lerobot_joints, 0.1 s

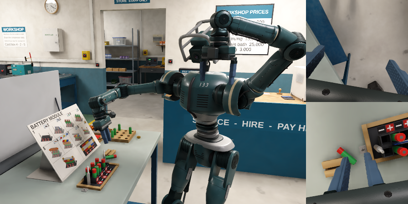R joints 76 54 -78 87 -83 90 -90, 478 -279 128, -15 22 -96, 84 54 -1, 26. L joints -8 138 44 99 -36 104 -141, 329 255 494, 0 0 -100, 0 100 0, 110. Torso joints 455. Base. Camera 1078 711 610, -67 -71 -23, -73 68 1
{"right_j1.pos": 75.7, "right_j2.pos": 53.7, "right_j3.pos": -78.4, "right_j4.pos": 86.8, "right_j5.pos": -83.2, "right_j6.pos": 90.0, "right_j7.pos": -90.2, "right_grip.pos": 24, "left_j1.pos": -8.1, "left_j2.pos": 138.0, "left_j3.pos": 43.6, "left_j4.pos": 98.9, "left_j5.pos": -36.4, "left_j6.pos": 103.7, "left_j7.pos": -141.1, "left_grip.pos": 100, "t1.pos": 454.8, "forward.pos": 0.0, "left.pos": 0.0, "turn_left.pos": 0.0}

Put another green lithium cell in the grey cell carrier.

{"right_j1.pos": 73.7, "right_j2.pos": 48.7, "right_j3.pos": -78.6, "right_j4.pos": 72.4, "right_j5.pos": -78.0, "right_j6.pos": 97.8, "right_j7.pos": -118.1, "right_grip.pos": 24, "left_j1.pos": -8.1, "left_j2.pos": 138.0, "left_j3.pos": 43.6, "left_j4.pos": 98.8, "left_j5.pos": -36.4, "left_j6.pos": 103.7, "left_j7.pos": -141.2, "left_grip.pos": 100, "t1.pos": 454.8, "forward.pos": -0.2, "left.pos": 0.0, "turn_left.pos": 0.0}
